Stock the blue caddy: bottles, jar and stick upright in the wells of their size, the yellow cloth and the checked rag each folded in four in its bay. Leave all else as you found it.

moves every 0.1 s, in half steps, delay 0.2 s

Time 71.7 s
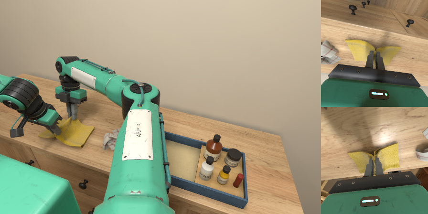C535 R412624398493598479596500471007e488571350 L406625377510595529404501529008e311555365

R557404495508502498500 L556404493508502500500e547442522
R578426489508502498500 L575424488506502498500e573442534
R596454480506500498500 L594452479506500498500e599444544
R607478473506500498500 L606478472506500498500
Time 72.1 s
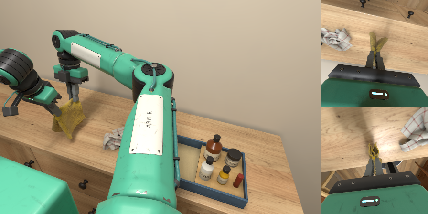C535 R421602397495599485595500470007e496556350 L414603376511593535405500530008e316542366

R616492469 L613492467
R619498466e613502467 L617496465
R619502466e606504463 L619498464
R619500466e604504456 L619500464
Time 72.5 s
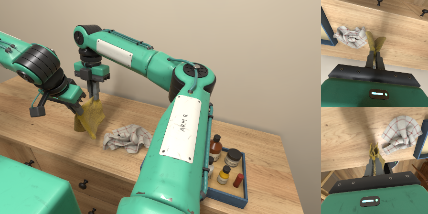C535 R444597392496599489595501470007e519553346 L437598371511592537405500530008e340532376

R621500465 L618500462
R621500465 L618500462e631492500
R621500465 L617500465e626496491
R619500466 L617500465499502498500e622500484
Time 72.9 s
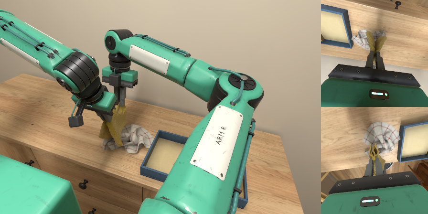C535 R469597386496599489595500470007e542553337 L462598364511592538404499530008e371527381

R619504464 L617502465
R617506465 L616504463
R617512465e571514425 L614510463
R616516463e568512420 L614514461
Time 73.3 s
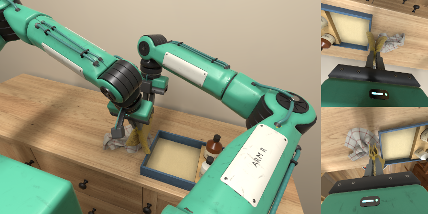C535 R494598379496599489595501470007e561555323 L488598357511592537405500530008e398526377

R616518461e561518419 L611518460
R612520462e553520421 L609518460
R601518467498502501500e542514431 L598518465498500499500
R585518471496502499500 L583518471496500499500
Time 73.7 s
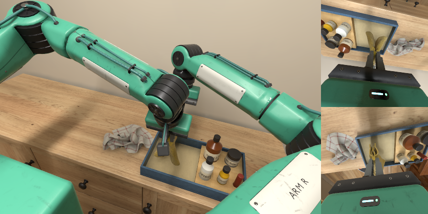C535 R519601371496599489595500470007e576558306 L513601350511592537405499530008e422531369

R559524480493500498500 L559524480493502498500
R532534489491500496500 L532532489492502494500e523532494
R501554502487502491500 L498550501489502489500e488534524
R473566509488502485500 L470564510488502485500e461540548
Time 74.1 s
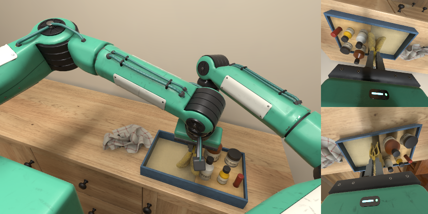C535 R536606366496599485595499470007e583561294 L529606344512593534405501530008e438537361

R445566519486500479500 L443566519485502481500e433542566
R428560524486500477500e445502589 L428560524484502479500e410540574
R422558525487502481500e437494589 L420558526485502481500e405542569
R426556524488502487500e438506579 L423558523488502487500e417540553
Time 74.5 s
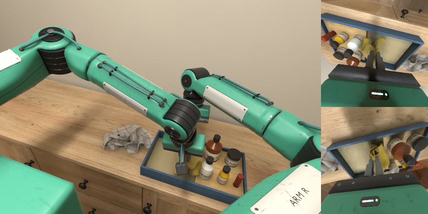C535 R529619368507597475594485470007e579565302 L522619347523594525406514531008e430544369

R439552519494500491500e448520562 L439554519492500492500e455524525
R454546514497500495500e460524544 L452546513495500495500e450534528
R469534508 L467532509e463538522
R477524506 L477524506e480526511
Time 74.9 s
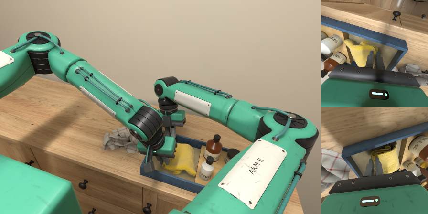C535 R514631373515593468592475471007e567566319 L508632351531593518408525530008e413550380

R488512501 L488512501e491510505
Le498502501
hold
hold
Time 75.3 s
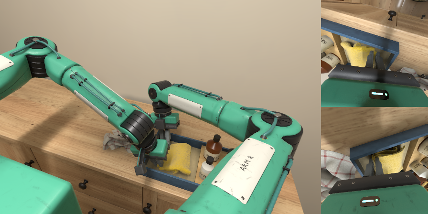C535 R511635374516593467592474470008e563568323 L504636352532593517408526530008e408555383

R503480497 L503476497
R513454494 L511450495
R523432492e514456484 L520430490
R528418488e517432477 L529422486
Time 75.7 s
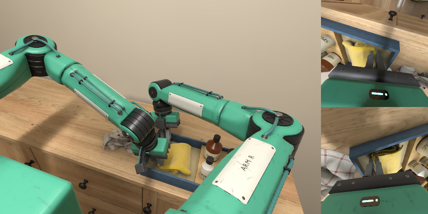C535 R511632374516593467592474471007e563568322 L505633352532593517408526530008e408554382

R535418484502500501500e521436470 L537420484501500502500
R545424484501500504500e523432461 L545426482501500504500
R555434481501500504500e525444456 L554436479502500506500
R560444478501500504500e532470450 L560446478
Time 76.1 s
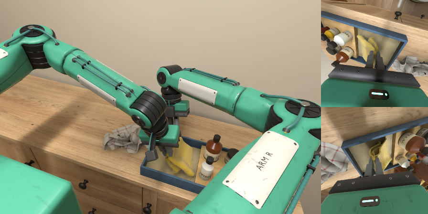C535 R518617371515594468592475470007e567556317 L512617350531594517408525530008e412546379

R560462478501500504500e531490454 L558462476501500502500
R555476481 L553478480501500502500
R541486485501500502500 L540488485
R526490489 L526494489
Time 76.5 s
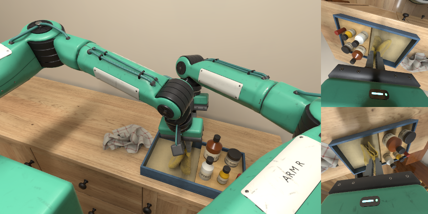C535 R531607367512594469593479470007e574548307 L525607346527594518407521530008e424541372

R513494494 L511498493502500499500
hold
L498498499
R498498499
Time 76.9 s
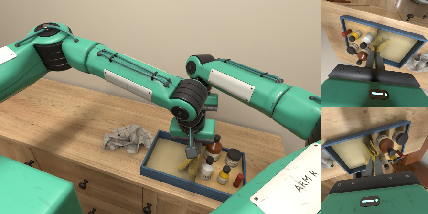C535 R537606365511594469593479470007e577549302 L530606344527594519407521530008e430542368

hold
hold
hold
hold
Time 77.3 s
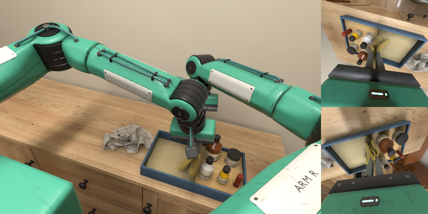C535 R537606365511594469593479470007e577549302 L530606344527594519407521530008e430542368

hold
hold
hold
hold
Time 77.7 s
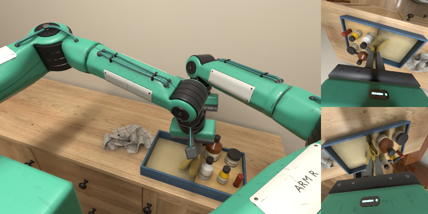C535 R537606365511594469593479470007e577549302 L530606344527594519407521530008e430542368

hold
hold
hold
hold
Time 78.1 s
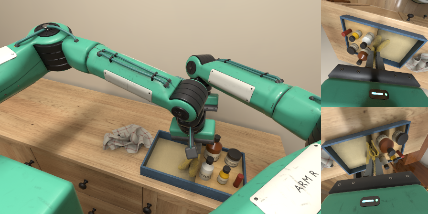C535 R537606365511594469593479470007e577549302 L530606344527594519407521530008e430542368

hold
R505504497496500486500e486482516 L505504497494500487500
R511510495490500472500e472462528 L511510493491500473500
R512516497490500470500e466458534 L511516495490500470500
